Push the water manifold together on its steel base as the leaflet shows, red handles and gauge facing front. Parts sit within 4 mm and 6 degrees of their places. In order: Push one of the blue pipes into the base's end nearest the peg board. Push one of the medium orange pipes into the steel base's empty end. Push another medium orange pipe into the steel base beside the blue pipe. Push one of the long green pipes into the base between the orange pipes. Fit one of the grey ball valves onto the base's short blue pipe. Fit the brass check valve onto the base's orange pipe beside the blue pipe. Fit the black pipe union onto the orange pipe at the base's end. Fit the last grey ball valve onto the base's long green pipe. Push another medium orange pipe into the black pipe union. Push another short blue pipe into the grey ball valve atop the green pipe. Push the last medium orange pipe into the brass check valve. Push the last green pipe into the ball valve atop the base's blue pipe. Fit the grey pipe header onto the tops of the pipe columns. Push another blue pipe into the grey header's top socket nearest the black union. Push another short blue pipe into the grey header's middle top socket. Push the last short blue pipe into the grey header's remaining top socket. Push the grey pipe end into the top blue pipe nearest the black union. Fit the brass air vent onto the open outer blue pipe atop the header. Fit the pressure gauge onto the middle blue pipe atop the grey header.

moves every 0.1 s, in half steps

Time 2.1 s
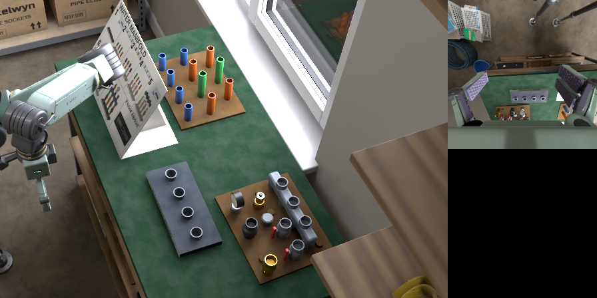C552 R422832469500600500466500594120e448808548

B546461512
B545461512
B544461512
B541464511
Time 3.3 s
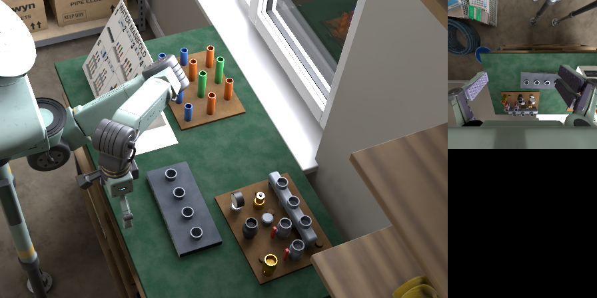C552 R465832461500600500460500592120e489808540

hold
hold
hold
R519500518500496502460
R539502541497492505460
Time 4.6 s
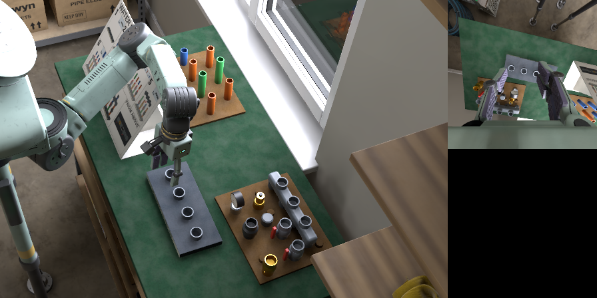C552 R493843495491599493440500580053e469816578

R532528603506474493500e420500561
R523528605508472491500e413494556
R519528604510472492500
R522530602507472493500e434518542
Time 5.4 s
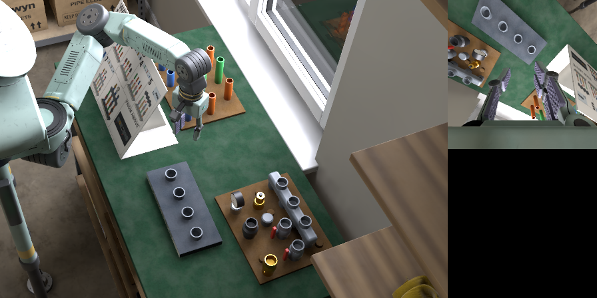C552 R505856540499600498414500550046e439819596

R539526600500476502500
R535524599498474500500
R528526602498474500500e466494507
R518532602500476500500e464488505
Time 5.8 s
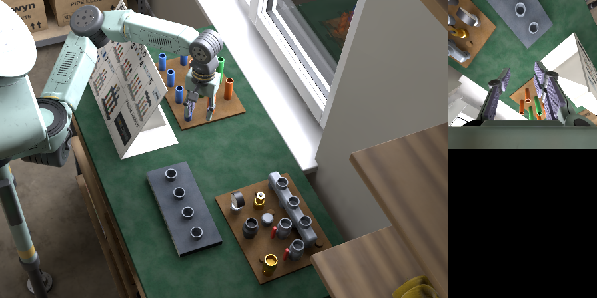C552 R513862562498600495406500533046e433822599

R504538599502480498500
R494544599502480498500
R485548595504482499500
R477552591504482499500
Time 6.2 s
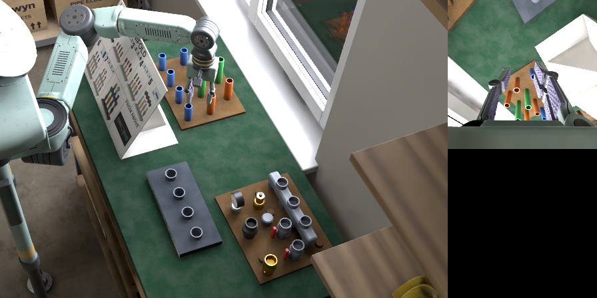C552 R512871584499600497402500518046e425826602

R474554585504484499500
R474554576504486499500
R480544555504490499500
R486534538504494499500
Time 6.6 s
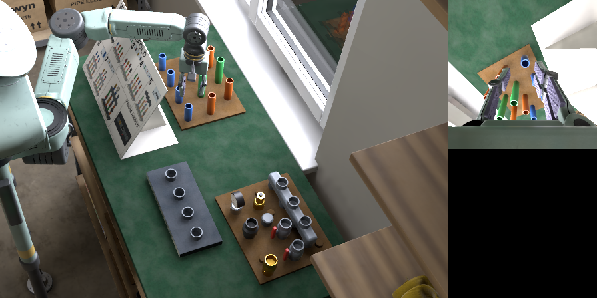C552 R506882600500600499400500508046e417832604

R495516515
R497506504
hold
hold
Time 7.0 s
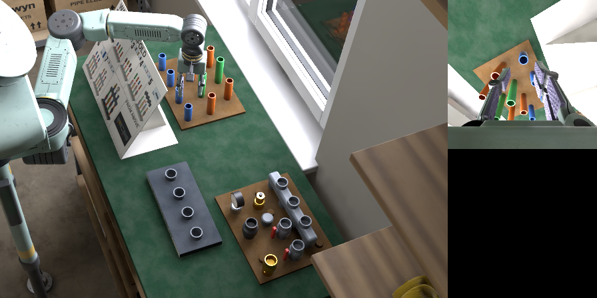C552 R506885603500600500400500507046e415833604

hold
Re497468493
Re499438485
Re500430482
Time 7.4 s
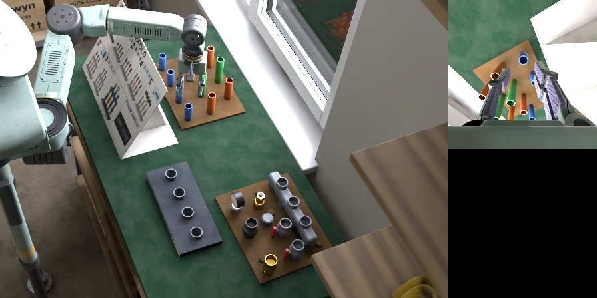C552 R506885602500600500400500507046e415827603

R500498500e502432478
Re505434476
Re508436473
Re510440471
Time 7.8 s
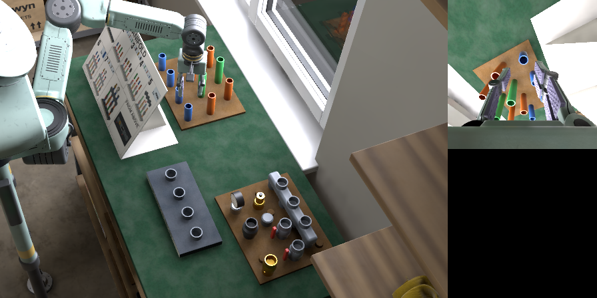C552 R506885602500600500400500507046e416812598

hold
Re504484493
hold
hold
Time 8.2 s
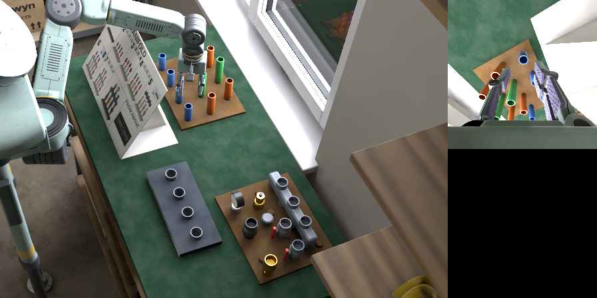C552 R506885602500600500400500507046e417807595

R500500500
hold
R498518498e498520510
R497540495e498542520
R497556495e496562528
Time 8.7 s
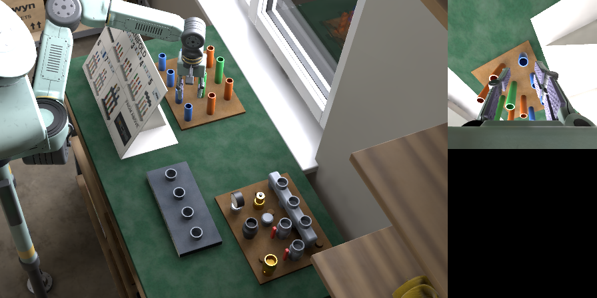C552 R505889602500600500400500507046e416811597

R497562495500498500500e499562526
R497560495e500548518
R498554498e504532511
R500544500
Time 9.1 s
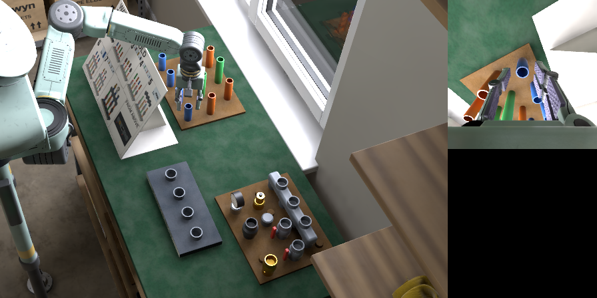C552 R505902601500600500400500506046e416822601

R500536500
R500522500
hold
hold
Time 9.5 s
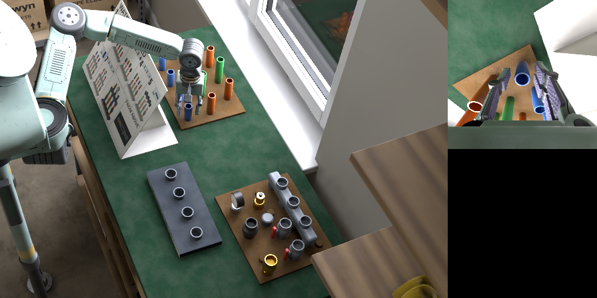C552 R505907601500600500400500506046e417824602

R500498500500500500460
R500498500500500500460
R500500500500500500460
R500500500500500500460
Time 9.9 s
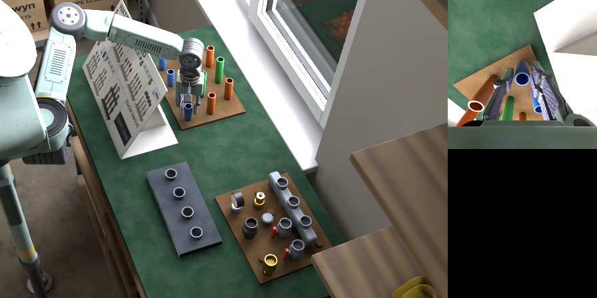C552 R505907601500600500400500506029e417824602

hold
hold
hold
hold
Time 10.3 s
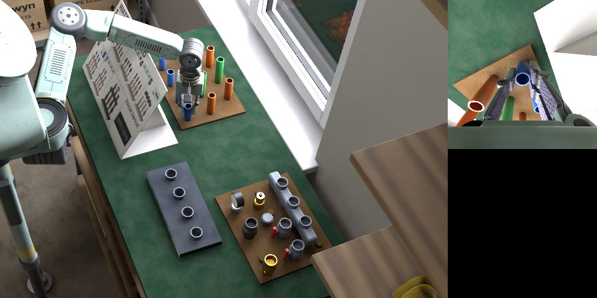C552 R505907601500600500400500506024e417824602

hold
hold
R500476500
R501452496
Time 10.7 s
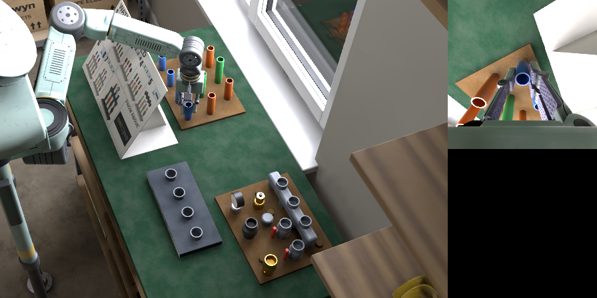C552 R505903601500600500400500506024e416823602

R504450482500504502500
R511462466498508502500e508500500
R519470439498514502500e516514503
R523476419498518500500
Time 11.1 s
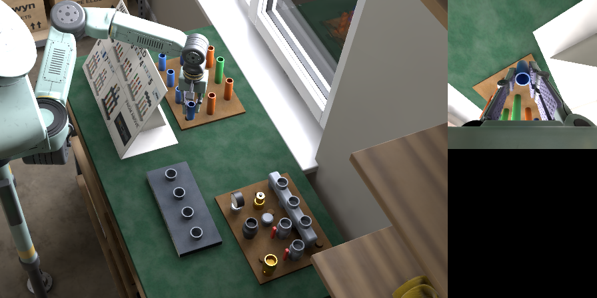C552 R508895591500600499401500514024e418822601

R524478403498524500500
R520482402498528502500
R510486404498536502500
R499490406498544500500
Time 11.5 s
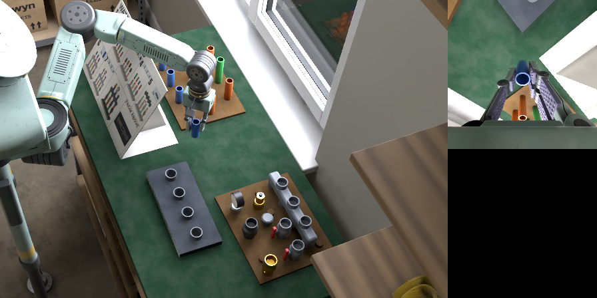C552 R511891570499600498407500537024e425820600

R487492426500548498500
R482496449502550498500
R487498473502546498500
R492500488500538500500
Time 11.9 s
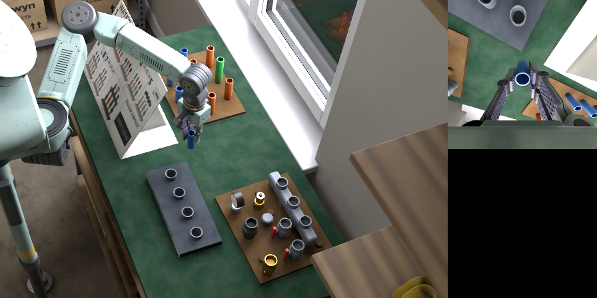C552 R508890560500600500426500567024e427820600

R495500493500536500500
R493500486500534500500
R477498461500538500500
R460498435500540502500
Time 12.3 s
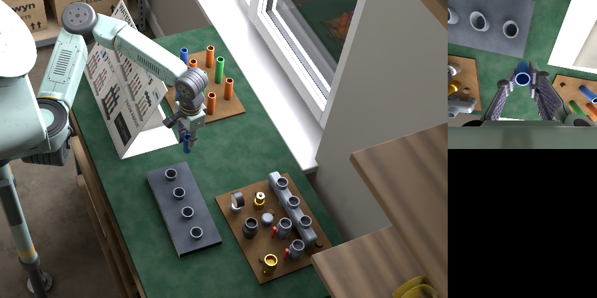C552 R504890554500600500448500585024e427822600

R453498423500534502500
R454500425498524502500
R465506442498516500500
R477508461500510500500
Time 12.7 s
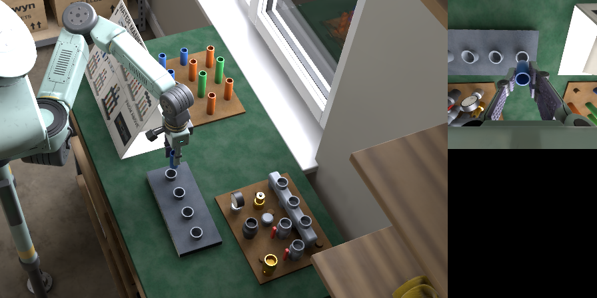C552 R496891540500600500463500593024e428821600

R490506482
R497502495
R498500500498500502500
hold
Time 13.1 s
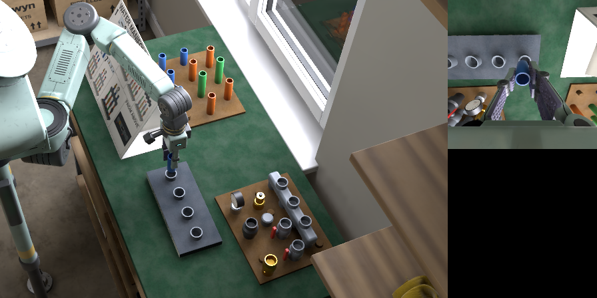C552 R495891538499600500464500593024e429822600

R500500500500500500500
R502502500
R501520504500498500500
R498538510500496500500
R498540508
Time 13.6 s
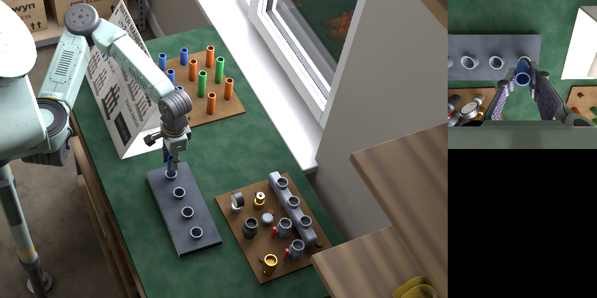C552 R495896540499600500463500593024e429824600

R500530502
R500524500
R500524500
R500526500
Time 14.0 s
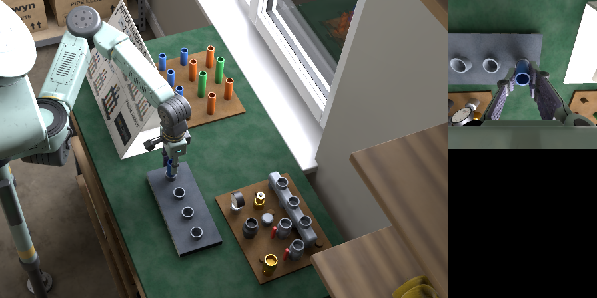C552 R494902540499600500462500593024e430826601

R500522498e502502502
R500512498500500498500
hold
hold
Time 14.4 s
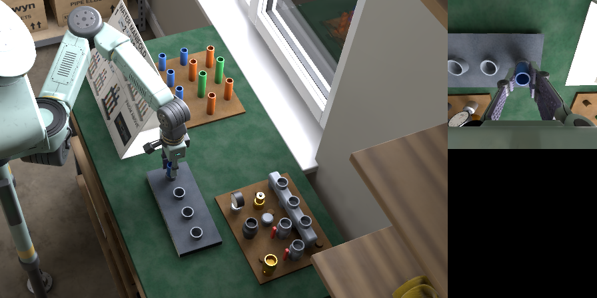C552 R494904540500600501462499593024e430826601

R502504500498500500514
R502500500
hold
hold
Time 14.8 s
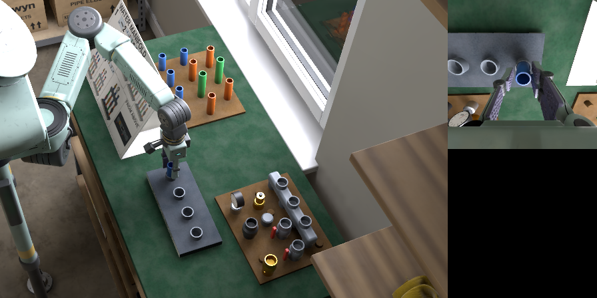C552 R495904540500600500462500593038e430826601

hold
hold
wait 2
R500472500
R500446502
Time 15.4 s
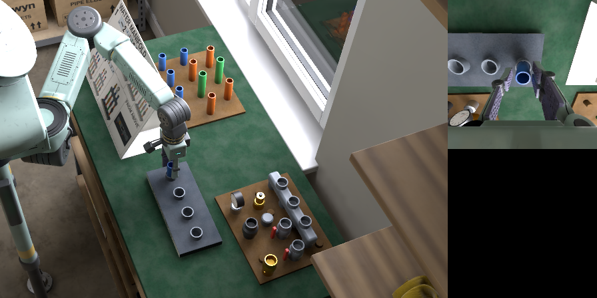C552 R495901540500600500462500593038e429825601

R508444510500498502500
R520454521500498502508
R539458541499496504500
R553460560499492506500
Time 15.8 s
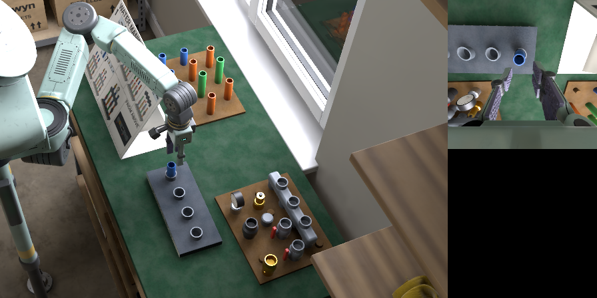C552 R499890545499600499461500592042e428821600

R561462570499492506500
R564464576499490506500
R559468580499488504500
R556472585502486502500
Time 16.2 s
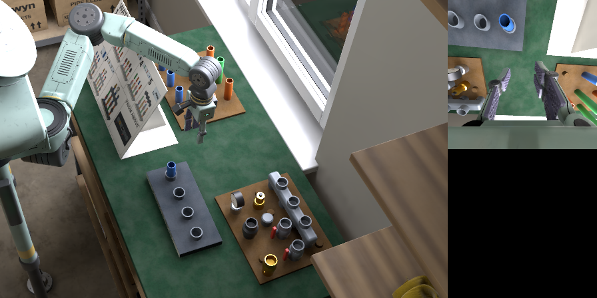C552 R512882561494600497454500589046e433821599

R544480595504484499500
R530488602506484493500
R517496606506484489500
R511500606508486489500
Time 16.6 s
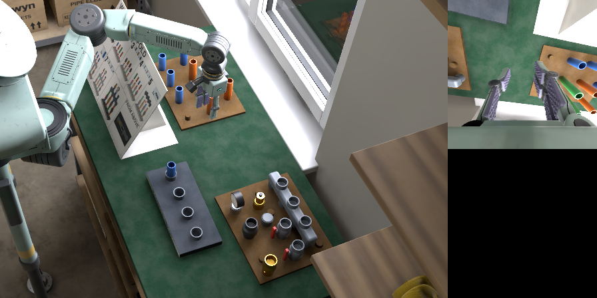C552 R519879582498600499444499583046e432822599

R508502608510486490500
R506502608510488490500
R504500609508486489500
R504498609508484489500
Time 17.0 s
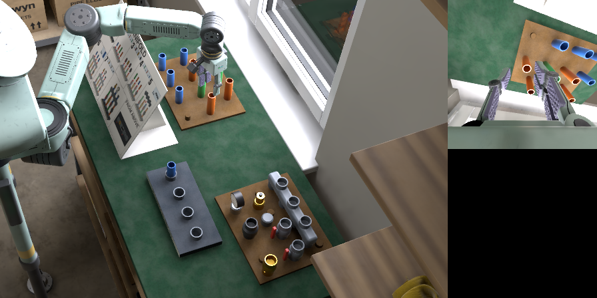C552 R521879606505600505436499576046e428824601

R503502607510484492500
R500506608510482492500
R499510606506484493500
R498512608505488497500
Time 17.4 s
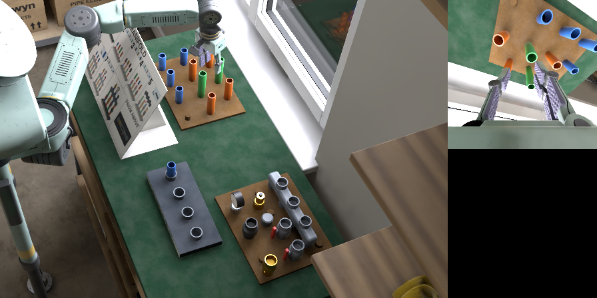C552 R521880629509599510427500568046e428827601

R501514606505490497500
R501518606505492497500
R499520602503494496500
R501520592505494497500
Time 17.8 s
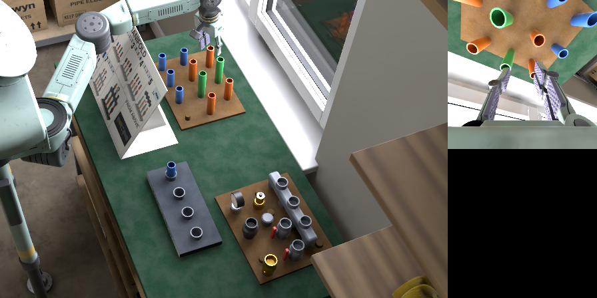C552 R521883651510599512423500563046e436831601

R502518572504494499500
R501514547
R499510522
R500504508
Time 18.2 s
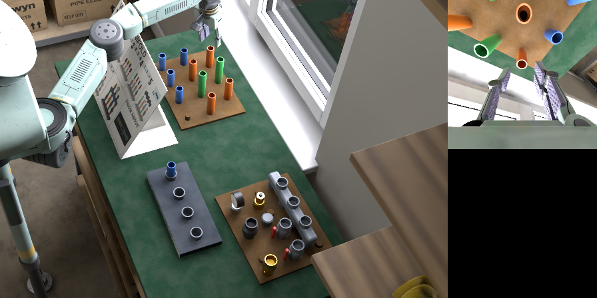C552 R521886662510599513421500561046e444835599

hold
hold
hold
Re500488498
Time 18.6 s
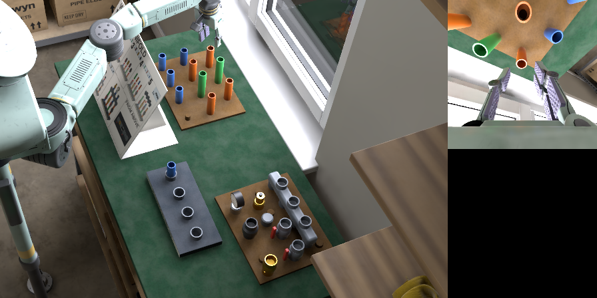C552 R521886663510599514421500561046e444835599

Re501474494
Re500472492
Re503480495
Re503484495
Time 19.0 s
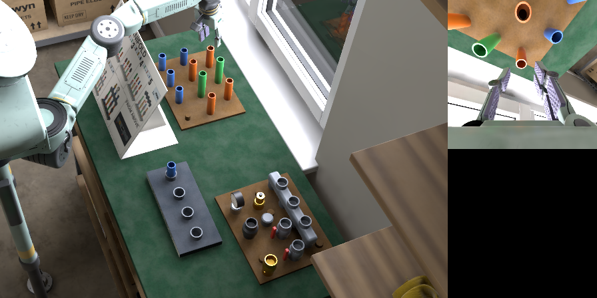C552 R521886663510599514421500561046e444830598

hold
hold
hold
R504520501
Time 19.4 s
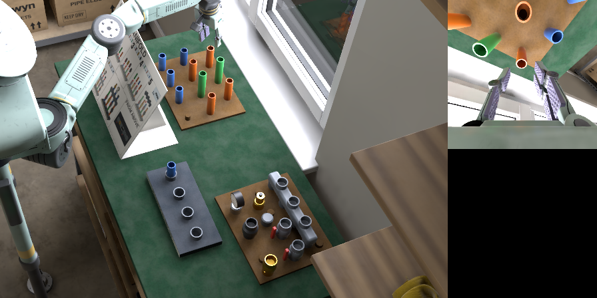C552 R521886663510599514421500561046e444829597

R506542501
R504554501
R500552500
R500542502
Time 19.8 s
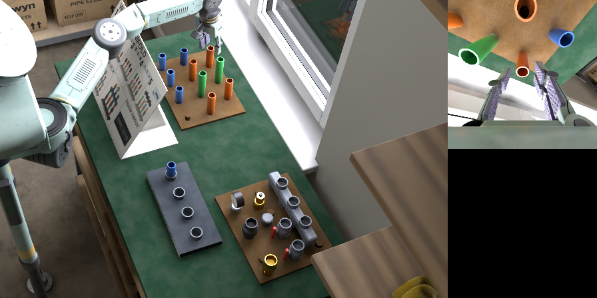C552 R522896663510599514421500561046e445833598

R500534500
R500518500
R500506500
hold
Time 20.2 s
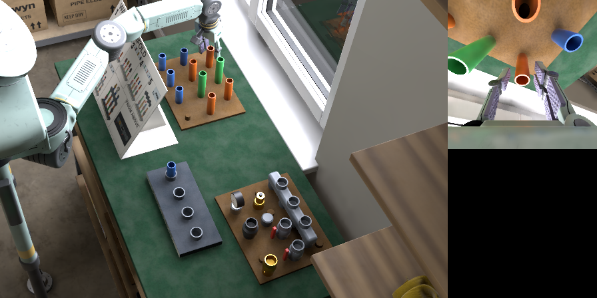C552 R522901663510599514421500561046e444836599

R500500498500500500460
R500500500500500500460
R500498500500500498460
R500500500500500500460
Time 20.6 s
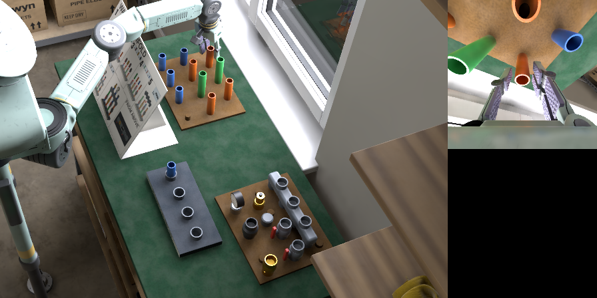C552 R522901663511598514421500561036e444835599

R500500500500500500464
hold
hold
hold
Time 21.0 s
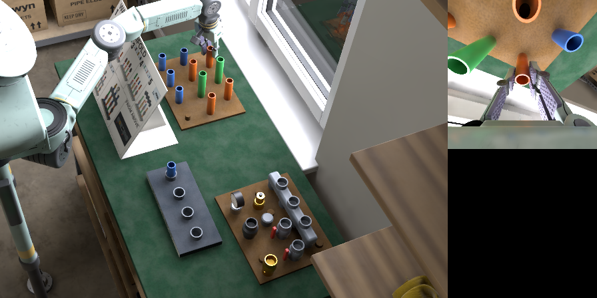C552 R522901663511598514421500561025e444835599

hold
hold
R500476500
R498450498
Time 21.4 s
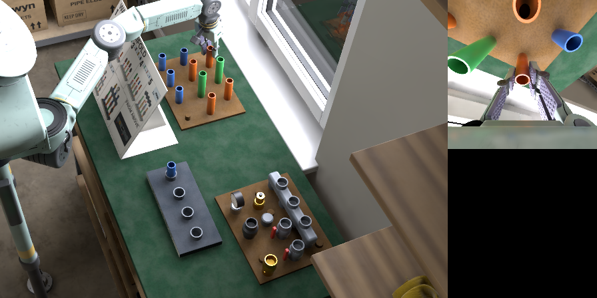C552 R522899663511598514421500561024e444835599

R497436487500498500500
R493438472502496500500
R490436451502494498500
R485428434500492498500
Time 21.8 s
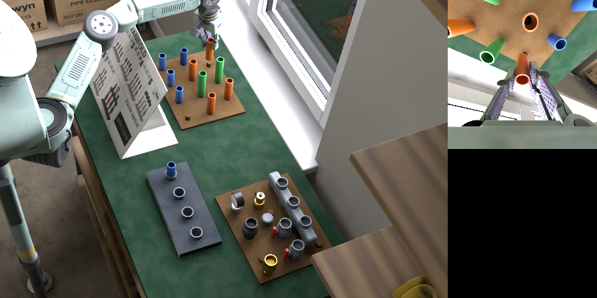C552 R521885657511598516419499559024e437824599

R483428423500492500500e444446495
R486436418500490500500e449472500
R488446412498490500500e454494507
R489452404498488500500e462506508
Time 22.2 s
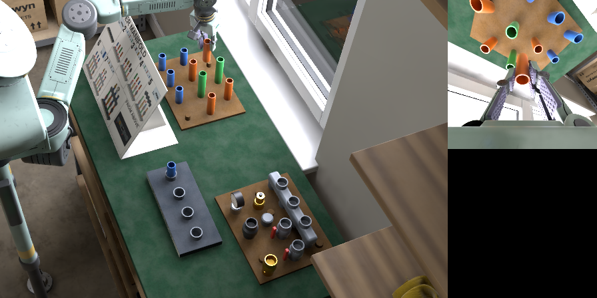C552 R517871639511598518416500554024e425817599

R492468398498488500500e474514509
R497488397498488502500e486514507
R501502396498488502500e496502501
R503510395498488502500e503492496
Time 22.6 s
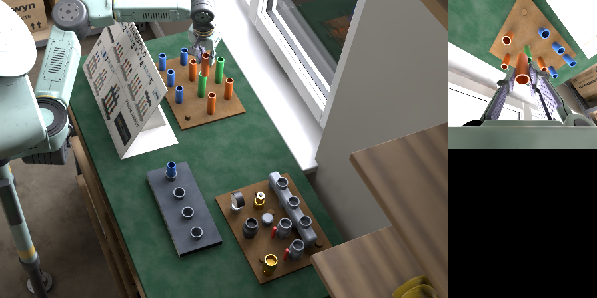C552 R516867617509598519411500546024e421818600

R502516390498488502500
R502518392498488502500e514506501
R499518394496490501500e521524506
R499516394496490501500e524516503
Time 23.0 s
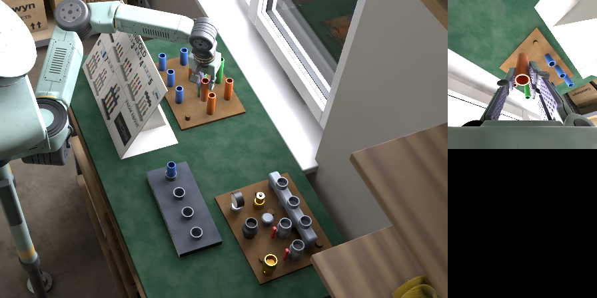C552 R516871593507598519407500538024e424819600

R499514394498490500500
R500512390498488500500
R498512389498488502500
R498514391498488502500
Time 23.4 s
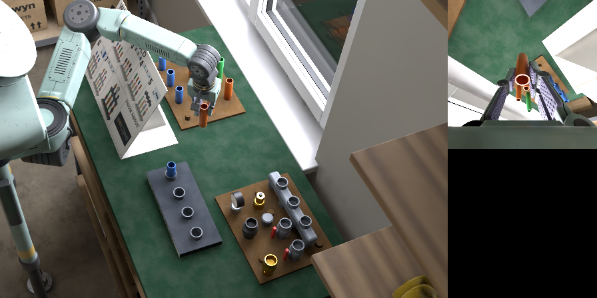C552 R516874570505598518405500530024e431817597

R499514396498488500500
R499514396498486500500e562518488
R499516394498486502500e570526486
R501518394498486502500
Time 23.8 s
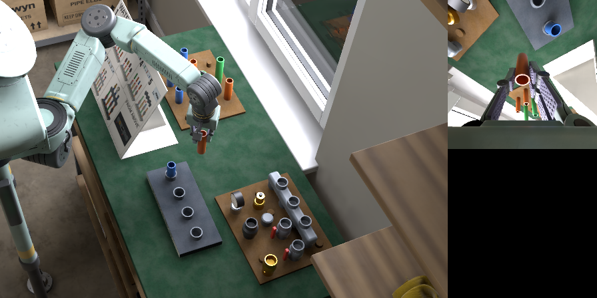C552 R516877547503598518402500520024e444818594

R499516394498488500500
R497514393498490500500
R499514396500492500500
R499512396500494500500
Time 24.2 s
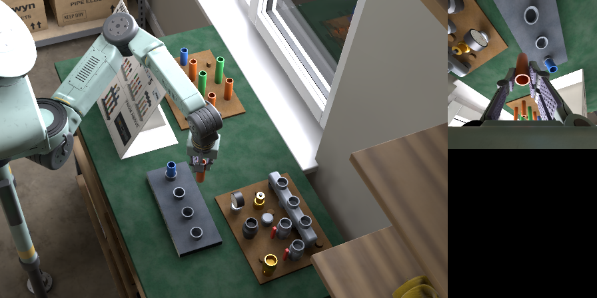C552 R515880524502598518401500512024e460816585

R499512394498494500500
R499514394498494500500e575516442
R500514400498494500500e575536444
R499516408498494500500e565528442
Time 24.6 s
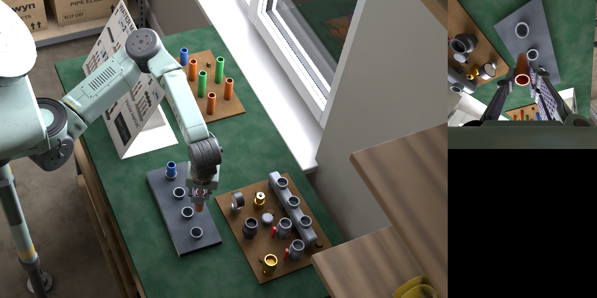C552 R515883501501598518400500507024e476819572

R498514430500496500500
R498512451
R501506478
hold
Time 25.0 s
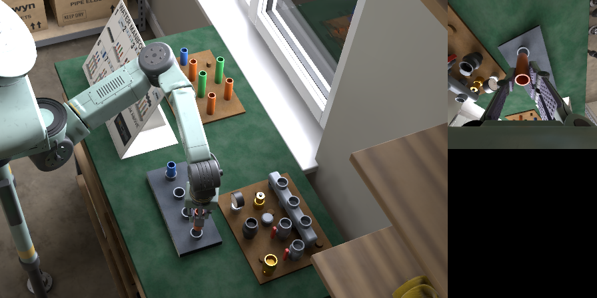C552 R515886490501598518400500505024e483820563

R500500500
hold
R500504500
R500520502500498500500
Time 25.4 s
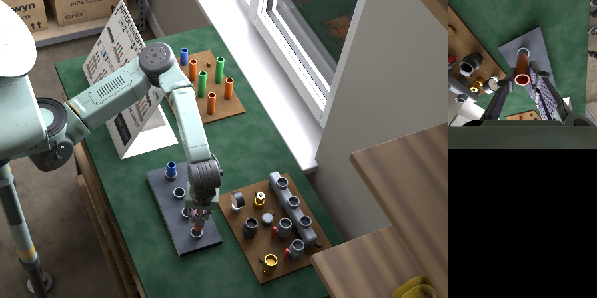C552 R515886490501598518400500505024e483820563

R497536504
R498538502
R500532500
R500526500
